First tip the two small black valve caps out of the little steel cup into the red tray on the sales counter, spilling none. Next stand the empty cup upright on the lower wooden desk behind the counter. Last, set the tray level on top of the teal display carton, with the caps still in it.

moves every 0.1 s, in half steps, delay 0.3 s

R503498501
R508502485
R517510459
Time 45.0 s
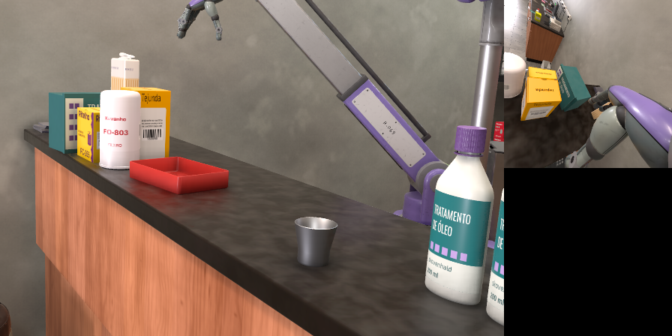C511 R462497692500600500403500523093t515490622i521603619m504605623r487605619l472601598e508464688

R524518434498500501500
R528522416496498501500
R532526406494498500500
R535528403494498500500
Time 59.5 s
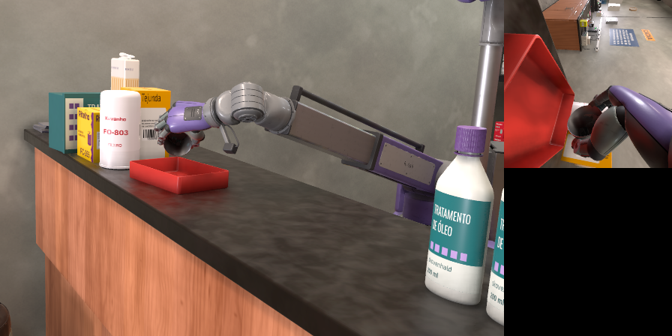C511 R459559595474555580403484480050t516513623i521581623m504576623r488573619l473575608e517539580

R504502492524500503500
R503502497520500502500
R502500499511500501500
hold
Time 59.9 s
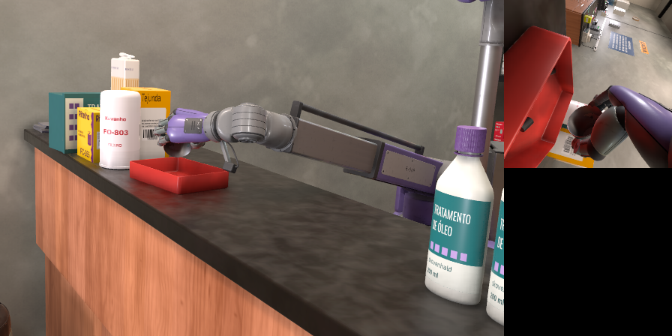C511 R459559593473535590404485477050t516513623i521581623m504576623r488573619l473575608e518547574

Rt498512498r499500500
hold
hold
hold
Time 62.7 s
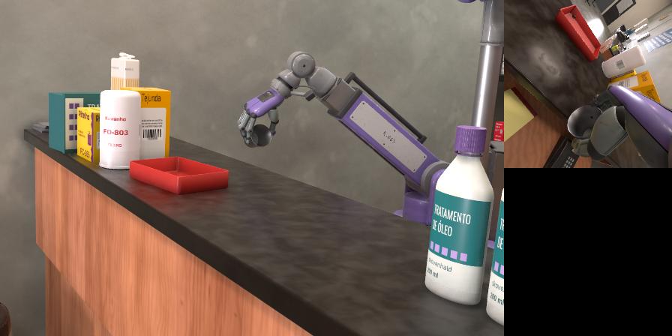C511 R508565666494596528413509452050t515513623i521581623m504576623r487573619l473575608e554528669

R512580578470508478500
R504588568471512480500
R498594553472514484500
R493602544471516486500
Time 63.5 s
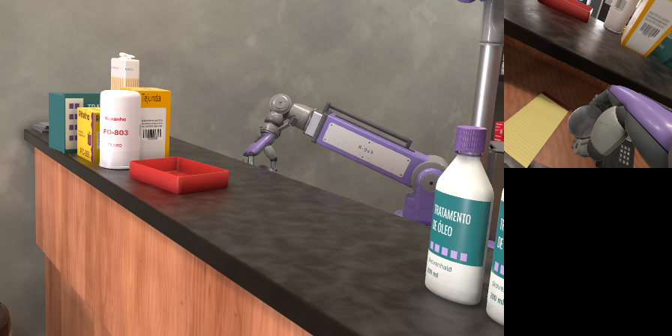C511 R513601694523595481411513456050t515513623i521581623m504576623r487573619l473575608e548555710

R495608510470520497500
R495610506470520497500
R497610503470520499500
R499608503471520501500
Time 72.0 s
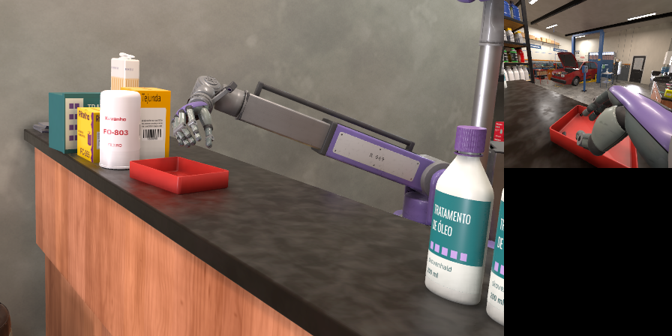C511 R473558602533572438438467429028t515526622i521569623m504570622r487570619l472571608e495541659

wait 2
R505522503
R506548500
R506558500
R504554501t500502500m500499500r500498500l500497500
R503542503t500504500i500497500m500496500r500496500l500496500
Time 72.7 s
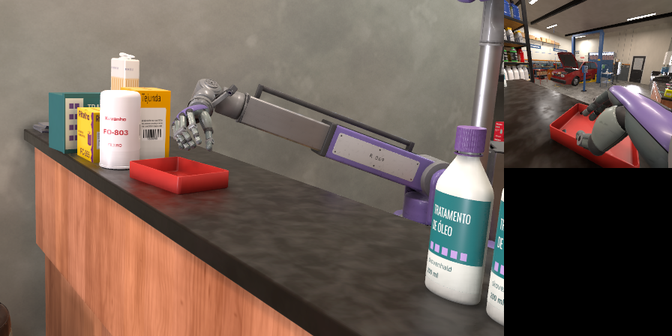C511 R474562602533572438438467429028t515526622i521569623m504570622r487570619l472571608e495543659

R503530503
R503516501i500497500
R503504501t501507498
Rt500501500i500501500
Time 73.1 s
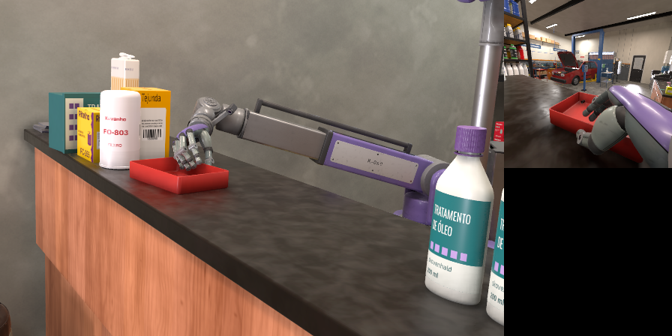C511 R474573602533571438438467429024t515528622i521567623m504567623r487567619l472568608e496553659

Rt500502500i500499500r500498500l500498500
Rt500509497i500495499m500497499r500495500l500495500
Rt500501500i500498500m500498500r500498500l500497500
Rt500501501i500498500m500496501r500496500l500495500
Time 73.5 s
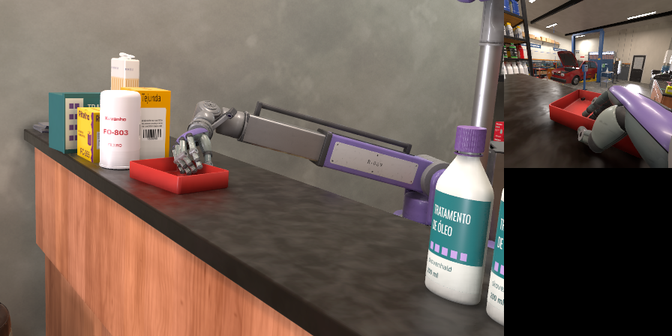C511 R474574602533572438438467429019t516532621i521566623m504566622r487566619l472568608e496556659

Rt499499502i500499500m500497501r500495500l500496500
Rt500502501i500497500m500496500l500495500
Rt500503500m500495500r500495500l500495500
Rt500504500i500498500m500495500r500495500l500495499
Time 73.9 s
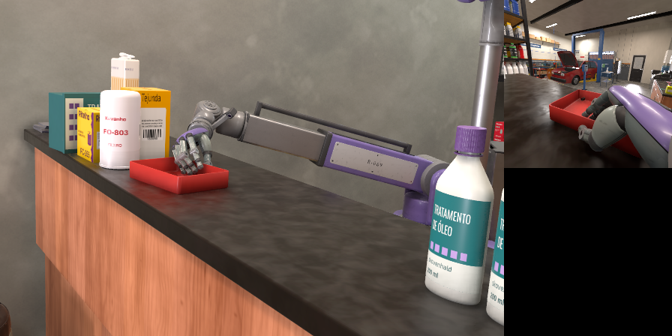C511 R474574602533572438438467429013t515535621i521563623m504562623r487561619l472562608e496556659

Rt500504500i500497499m500495500r500495500l500495499
Rt500504500i500495499m500495500
Rt500499500i500498500m500495500r500498500l501500500
Rt500506497i500502500m500499499r500501500l501502501
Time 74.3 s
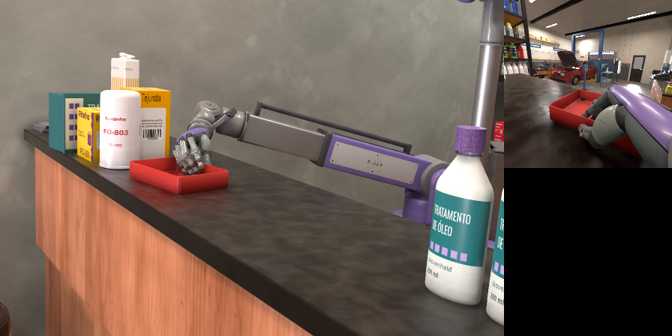C511 R474574602533572438438467429005t515538622i521560622m504556623r487554619l472556607e496556659

Rt502517493i499496499m500497498
Rt503526487i499490497m501495496
Rt503524487i499488496m501493496
Rt503523488i499485495m501489495r500499500l500499500
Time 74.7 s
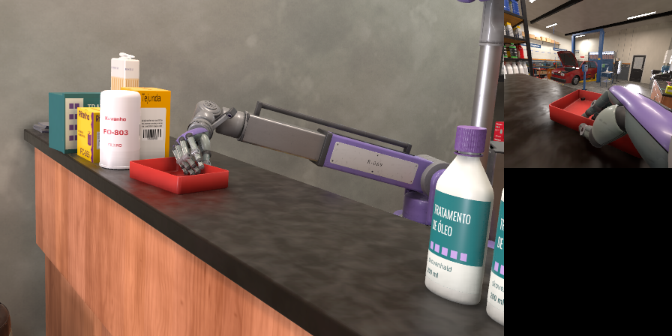C511 R474574602533572438438467429001t515540621i521559622m504553623r487553619l473555607e496555659

Rr500498500l500498500
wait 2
R506478505500502500500
R512460505500504500500
R522446510500508500500
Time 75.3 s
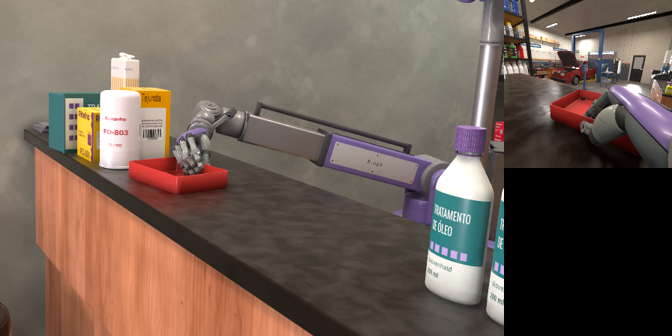C511 R474574602532572438438467429000t516544621i520558622m504553623r487553620l473554607e496556659

R529436514498512501500t501523488m500492496
R539424519498516501500
R545418524500520500500
R544412533500526500500
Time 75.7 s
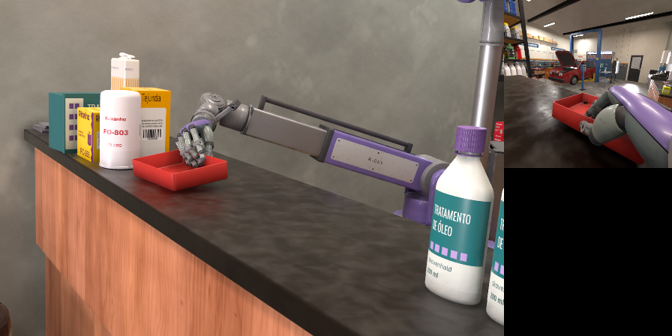C511 R476568603531572438436467431000t517544621i519559622m504552622r487552620l473554607e500550659

R539406538498530501500
R529404546498532501500
R514406552498532501500t499522489i501484495
R495410558498534501500
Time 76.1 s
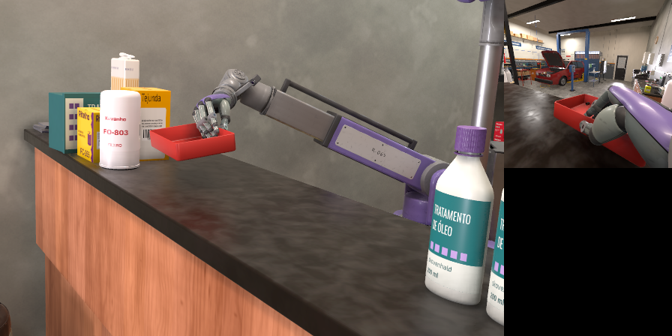C511 R484551608521572434426468442000t517544621i519560622m504551622r487552620l473554607e514536663

R479416561501534502500
R461428564501534502500
R447438565498532501500
R437450566500532500500
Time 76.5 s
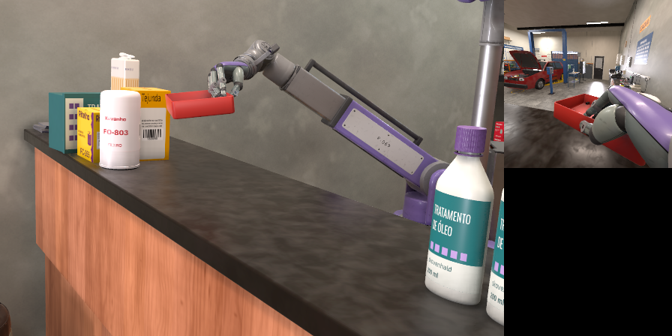C511 R486531618504571430413467462000t516544621i520560622m504552622r487552620l473554607e527520669

R428460566501530502500
R424470565501528502500
R422478566501530502500
R420486565501528502500
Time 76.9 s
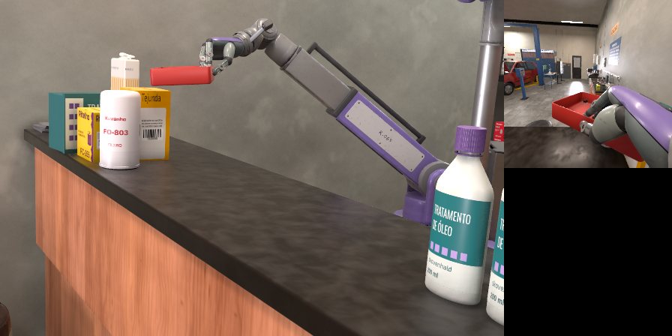C511 R475517632487571431407468484000t516544621i521559622m503552623r487552620l473554607e526508675

R418490565501528502500
R418496565501528502500t498522488
R418502565501528502500
R418506567501528502500
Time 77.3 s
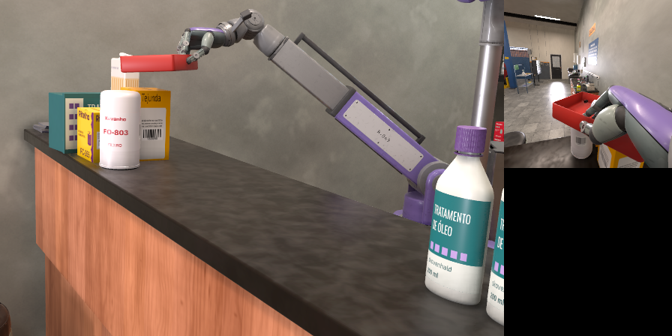C511 R457512646473572436405468504000t516544621i521559622m503552623r487552620l473554607e517502681

R420510567501530502500
R420516567501530502500
R424518565501530502500
R426524567501530502500
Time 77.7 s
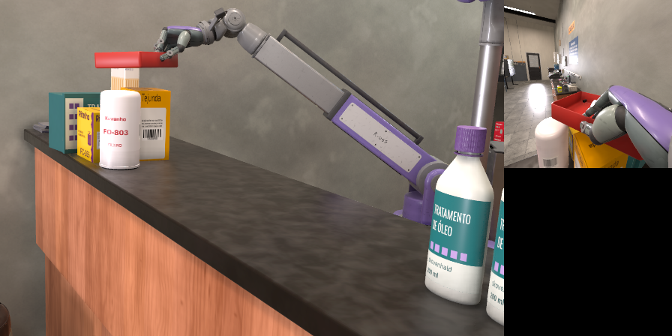C511 R439512659461571442408468522000t516544621i521559622m503552623r487552620l473554607e505502685

R428526566503530501500
R435528560502528499500t498521489
R444528555501526502500
R455528550501524502500
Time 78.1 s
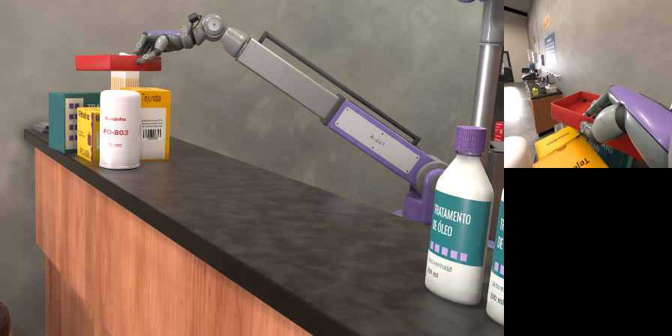C511 R421516674449571452415468542000t516544621i521559622m503552623r487552620l473554607e493505689

R463528543503522501500
R471526534502518499500
R477524526500514500500
R488514516
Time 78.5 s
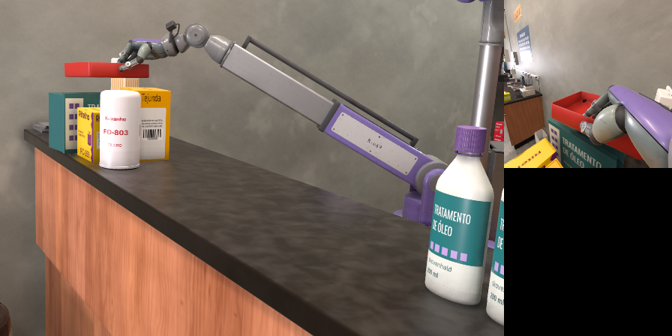C511 R409522686441571462425468557000t516544621i521559622m503552623r487552620l473554607e483509691

R500504506
R503500503503502501500
hold
hold
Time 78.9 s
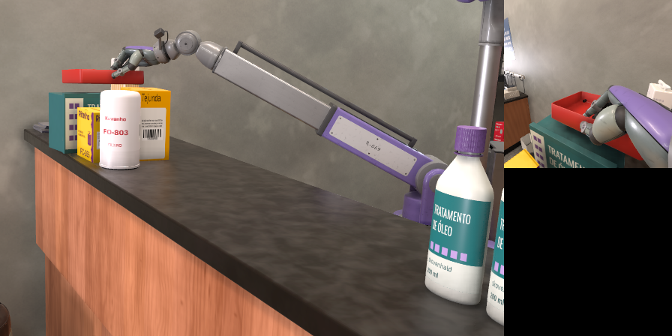C511 R403527691438571468430468564000t516544621i521559622m503552623r487552620l473554607e478513691

R500504494505496503500t497521489m501491495
R496510487508494504500
R496514489508494504500
R500516494508496504500
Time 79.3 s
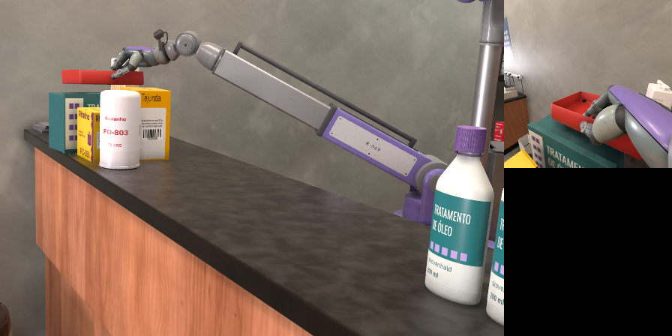C511 R403527692437571469431467565000t516544621i521559622m503552623r487552620l473554607e478514691

R502516499
R502514499
R503512501
R505510503
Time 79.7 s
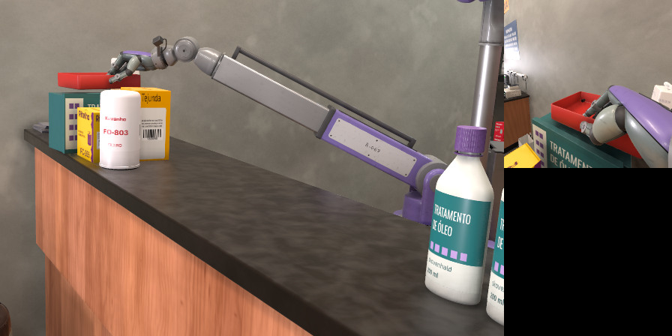C511 R402531689437571470429462560000t515544621i521559622m503552623r487552620l473554607e477518689

hold
Rt497520490
hold
hold
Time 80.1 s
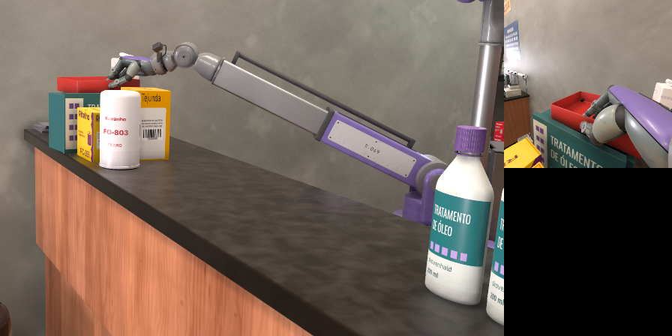C511 R402534689436571471429462560000t515544621i521559622m503552623r487552620l473554607e478521689

hold
hold
hold
hold
Rt498511495i500492498m501495498
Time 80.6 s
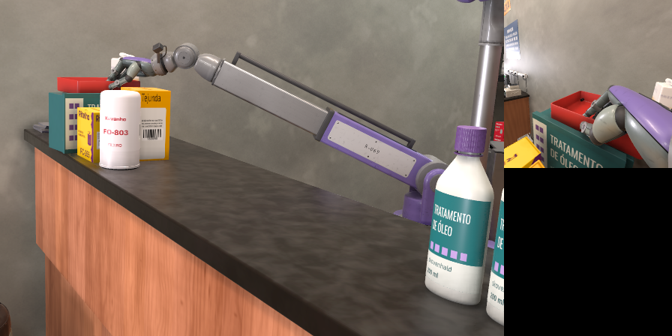C511 R402535689436571471430462560000t515543621i521559622m503552623r487552620l473554607e478521689

Rt501500500i500501500m500499500
Rt500499500m500501500r500501500l500501500
Ri500501500
Rt499500499m500501499r500502500l500502500
Rt499500499i500501500m500501499r500502500l500502500
Rt499495500i500505501m500505500r500506500l500505501
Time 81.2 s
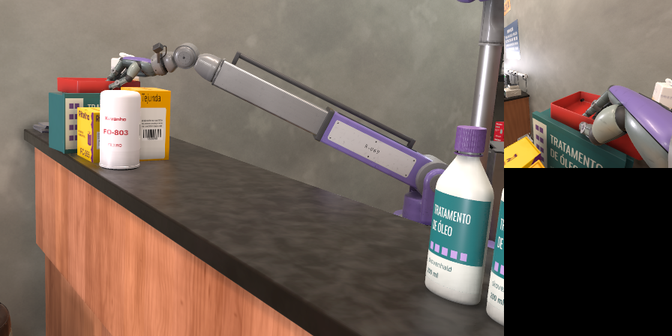C511 R402535689436571471430462560001t516541622i521561622m503554623r487552619l473554607e478521689

Rt499489500i500509500m500510500r501507499l500508501
Rt499488500i500508500m501511500r500511500l498512501
Rt500493500i500504499m501507500l500508500
Ri500500499
Ri500498500r500502500
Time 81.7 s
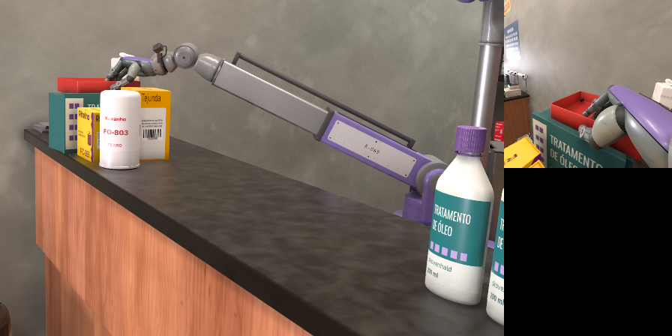C511 R402535689436571471430461560015t515534622i521568623m503561622r488559619l473562608e478521689

R505486503i500497500l500501500
R507466502
R512450505
R521440508
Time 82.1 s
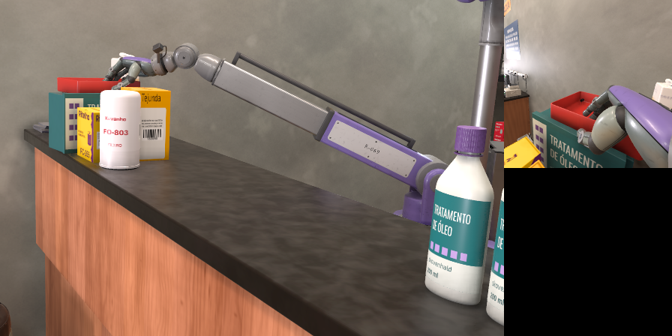C511 R402534689436571471430461560023t515529621i520568623m504566622r487566619l473568608e478521689

R541444519t500496500i501504500m500505500r500504500l500504500
R570462531t500492500i501508500m500508500r500508500l500507499
R587476538t500489500i500510500m500510500r500510500l500510499
R585478539t500489500i500511500m500511500r500511500l500510498
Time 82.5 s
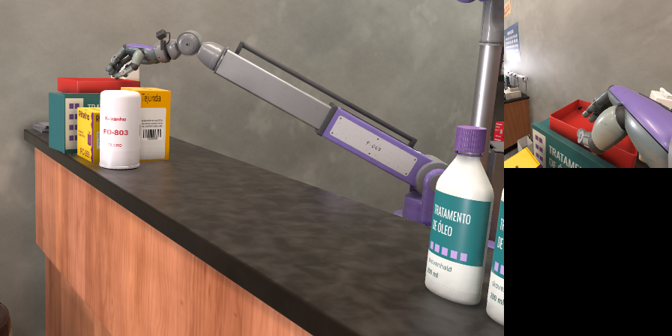C511 R405524690436571471430461560022t515529622i521566623m504566622r488567619l472569608e479513690

R576480535t500489500i500511500m500511500r500511500l500510498
R566484530t500489500i500511500m500511500r500511500l500510497
R547488523t500490500i500509499m500509500r500510500l500509497
R523494512r500506500
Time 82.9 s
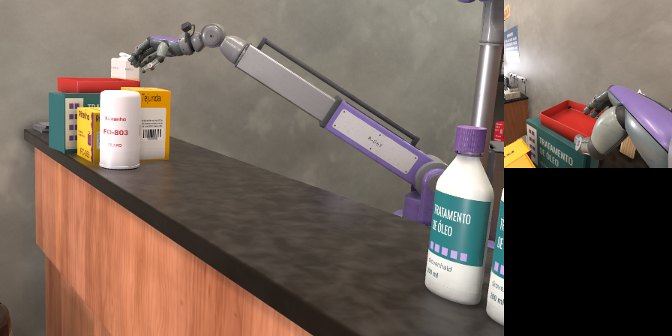C511 R421519697436571471430461560047t515517622i521579623m504579623r487579619l472581607e494509696

R508496504i500503500l500502499
hold
hold
hold
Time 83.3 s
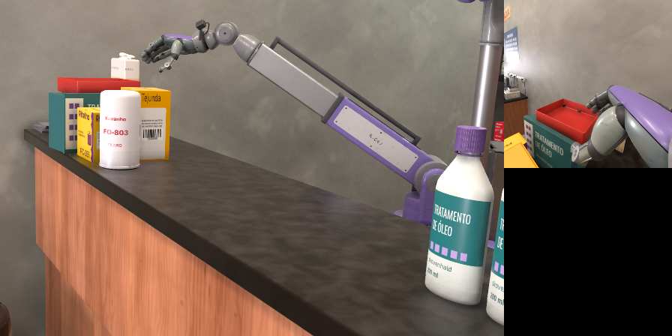C511 R429517701436571471430461560068t515506622i521589622m504589623r487590620l472591604e503507699

hold
hold
hold
hold
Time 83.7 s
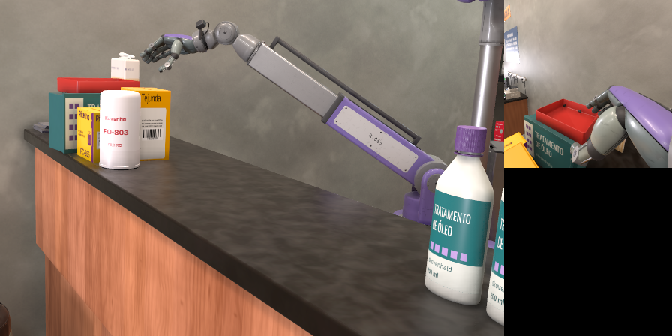C511 R429517701436571471430461560069t515505622i521590623m503590623r487590620l472590603e503507699

hold
hold
hold
hold
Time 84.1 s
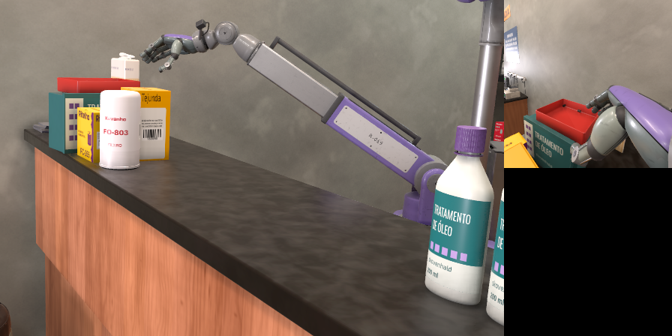C511 R429517701436571471430461560069t515505622i521590623m503590623r487590620l472591603e503507699

done
